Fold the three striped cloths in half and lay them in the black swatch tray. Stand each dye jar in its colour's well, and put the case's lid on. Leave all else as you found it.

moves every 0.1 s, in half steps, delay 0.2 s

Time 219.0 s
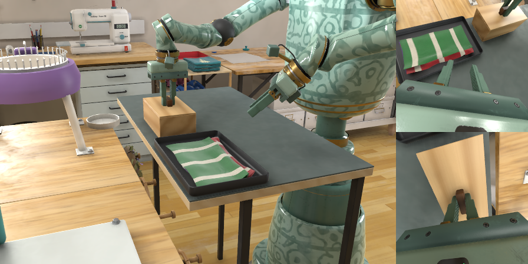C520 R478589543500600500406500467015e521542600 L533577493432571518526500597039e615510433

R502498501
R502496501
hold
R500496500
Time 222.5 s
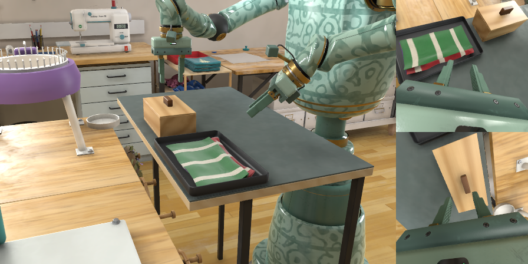C520 R482571549499600499402499478045e514535612 L533577493432571518526500597039e615510433

R535480557501530498500
R531482555501528498500
R529484551501526498500
R525488544501522498500
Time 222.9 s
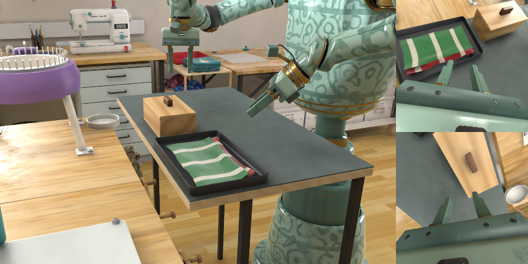C520 R489566561499600500400499499045e511530628 L533577493432571518526500597039e615510433

R521492535501518498500
R511496520
hold
hold
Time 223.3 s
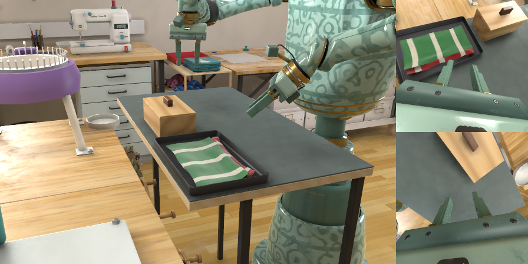C520 R493564570499600500401499514045e511527637 L533577493432571518526500597039e615510433

R503500499
hold
hold
hold
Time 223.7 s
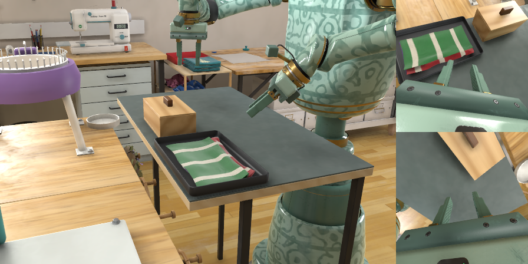C520 R494564570500600501401500514045e511527637 L533577493432571518526500597039e615510433

hold
hold
hold
hold
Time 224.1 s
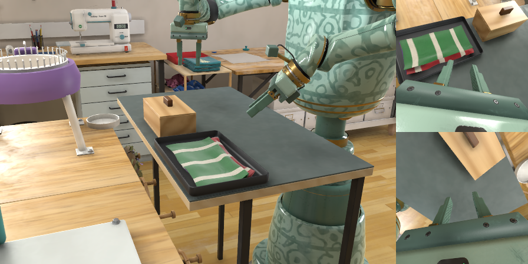C520 R494564570500600501401500514045e511527637 L533577493432571518526500597039e615510433

hold
hold
hold
hold
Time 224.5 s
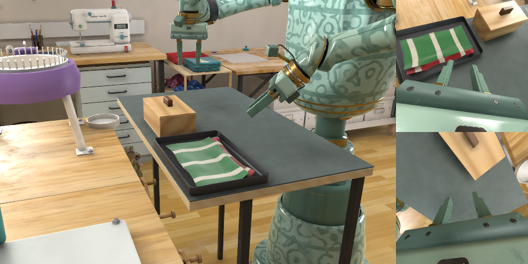C520 R494564570500600501401500514045e511527637 L533577493432571518526500597039e615510433

done
